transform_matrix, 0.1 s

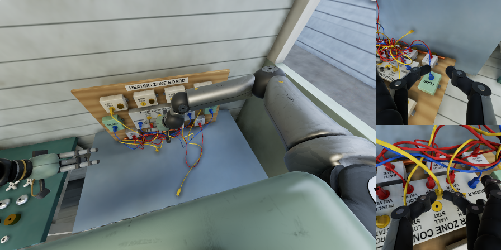R 565 25 220, 56 28 -78, -14 96 24, 6, tips 0 -11 143, 23 78 145, 0 13 145, -23 77 145. L 414 369 272, 39 -38 -84, 12 93 -36, 25, tips 0 22 145, 23 -103 129, 0 -20 147, -23 -103 129. Base. Camera 126 -16 776, 58 -15 -80, -24 -97 0
right matrix: -0.816 -0.136 0.561 0.565 0.031 0.960 0.277 0.025 -0.577 0.244 -0.780 0.220; gripper: 0.006; thumb: 0.000 -0.011 0.143; index: 0.023 0.078 0.145; middle: 0.000 0.013 0.145; ring: -0.023 0.077 0.145
left matrix: -0.914 0.116 0.388 0.414 -0.042 0.926 -0.375 0.369 -0.403 -0.359 -0.842 0.272; gripper: 0.025; thumb: 0.000 0.022 0.145; index: 0.023 -0.103 0.129; middle: 0.000 -0.020 0.147; ring: -0.023 -0.103 0.129
base: 0.000 0.000 0.000

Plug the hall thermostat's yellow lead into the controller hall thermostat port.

right matrix: -0.817 -0.135 0.561 0.565 0.031 0.960 0.277 0.025 -0.576 0.244 -0.780 0.221; gripper: 0.000; thumb: 0.000 0.022 0.121; middle: 0.000 -0.037 0.102
left matrix: -0.914 0.116 0.388 0.414 -0.041 0.926 -0.374 0.369 -0.403 -0.358 -0.842 0.272; middle: 0.000 -0.021 0.147
